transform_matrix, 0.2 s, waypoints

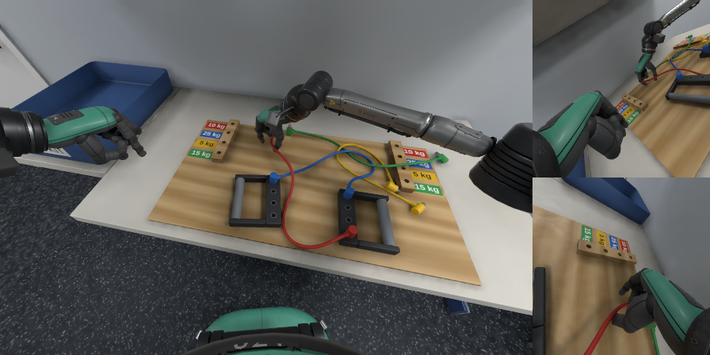R 574 -46 31, -1 1 -100, 74 67 0, 22, tips 15 21 124, 15 73 125, 6 44 73, -10 40 66, -22 39 57. L 449 232 139, 21 -29 -93, -73 59 -35, 0, tips 21 -44 80, 18 -47 124, 6 -44 74, -10 -40 67, -23 -39 60. Base. Camera 135 -5 437, 61 -5 -79, -7 -100 1
right matrix: -0.671 0.742 -0.008 0.574 0.742 0.671 0.005 -0.046 0.009 -0.003 -1.000 0.031; gripper: 0.022; thumb: 0.015 0.021 0.124; index: 0.015 0.073 0.125; middle: 0.006 0.044 0.073; ring: -0.010 0.040 0.066; little: -0.022 0.039 0.057
left matrix: -0.651 -0.730 0.206 0.449 -0.754 0.589 -0.291 0.232 0.091 -0.345 -0.934 0.139; gripper: 0.000; thumb: 0.021 -0.044 0.080; index: 0.018 -0.047 0.124; middle: 0.006 -0.044 0.074; ring: -0.010 -0.040 0.067; little: -0.023 -0.039 0.060
base: 0.000 0.000 0.000

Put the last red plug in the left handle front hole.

right index: 0.015 0.072 0.125; little: -0.022 0.039 0.059
left thumb: 0.022 -0.044 0.081; index: 0.017 -0.048 0.124
